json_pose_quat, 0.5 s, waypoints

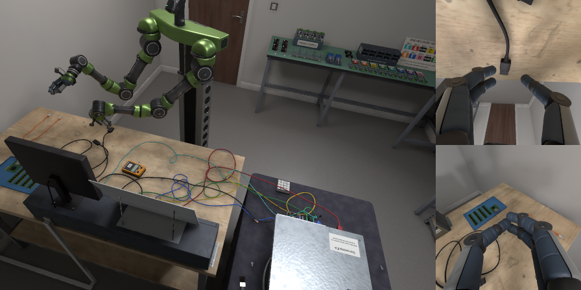R 689 -407 1206, 83 -26 -50, -30 -95 0, 0, tips 0 -4 144, 12 5 146, -12 4 146. L 527 -248 941, -30 -10 -95, 31 -95 0, 41, tips 0 30 145, 12 -29 146, -12 -28 147. Base. Camera 1164 1064 2107, -60 -38 -70, -60 80 8
{"right": {"position": [0.689, -0.407, 1.206], "rotation": [0.077, 0.856, -0.131, 0.494], "gripper": 0.000, "thumb": [0.000, -0.004, 0.144], "index": [0.012, 0.005, 0.146], "middle": [-0.012, 0.004, 0.146]}, "left": {"position": [0.527, -0.248, 0.941], "rotation": [0.024, 0.975, 0.156, -0.156], "gripper": 0.041, "thumb": [0.000, 0.030, 0.145], "index": [0.012, -0.029, 0.146], "middle": [-0.012, -0.028, 0.147]}, "base": [0.000, 0.000, 0.000]}

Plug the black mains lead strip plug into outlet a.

{"right": {"position": [0.689, -0.408, 1.205], "rotation": [0.077, 0.857, -0.130, 0.493], "thumb": [0.000, -0.003, 0.144], "index": [0.012, 0.005, 0.145], "middle": [-0.012, 0.002, 0.145]}, "left": {"position": [0.518, -0.248, 0.921], "rotation": [0.021, 0.978, 0.139, -0.157], "gripper": 0.042, "index": [0.012, -0.028, 0.146], "middle": [-0.012, -0.029, 0.147]}}
